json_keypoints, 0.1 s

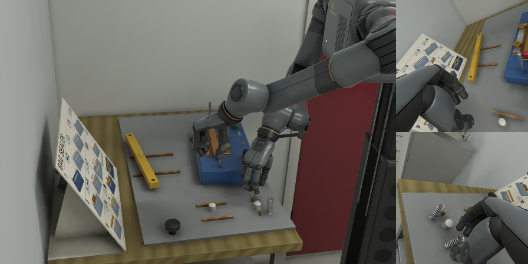R 350 182 63, 0 0 -100, 64 77 0, 28, tips 17 24 123, 26 69 125, 6 69 125, -13 41 66. L 498 251 208, 0 0 -100, -82 57 0, 28, tips 17 -24 124, 26 -69 124, 6 -69 124, -13 -40 67. Base. Camera 591 1430 840, -4 -90 -44, -100 3 3
{"right": {"points": [349.7, 181.9, 183.2, 334.4, 163.3, 63.2, 365.1, 200.6, 63.3], "thumb": [16.7, 24.3, 123.1], "index": [25.6, 69.2, 124.5], "middle": [5.6, 69.1, 124.9], "ring": [-13.1, 40.5, 66.2]}, "left": {"points": [498.7, 251.4, 327.9, 478.7, 265.2, 207.9, 518.1, 237.5, 207.9], "thumb": [16.5, -24.4, 123.5], "index": [25.5, -68.9, 124.5], "middle": [5.6, -69.2, 124.5], "ring": [-13.1, -40.2, 66.5]}, "base": [0.0, 0.0, 0.000]}

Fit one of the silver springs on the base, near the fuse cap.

{"right": {"points": [349.7, 181.7, 173.8, 334.6, 163.5, 53.8, 365.1, 200.5, 53.9], "thumb": [16.6, 23.8, 123.1], "index": [25.8, 68.5, 124.5], "middle": [5.6, 69.5, 125.0], "ring": [-13.3, 40.5, 66.3]}, "left": {"points": [498.9, 251.5, 327.9, 478.9, 265.2, 207.9, 518.3, 237.6, 207.8], "thumb": [16.4, -23.8, 123.5], "index": [25.2, -69.4, 124.5], "middle": [5.6, -69.4, 124.5], "ring": [-13.2, -40.5, 66.1]}}
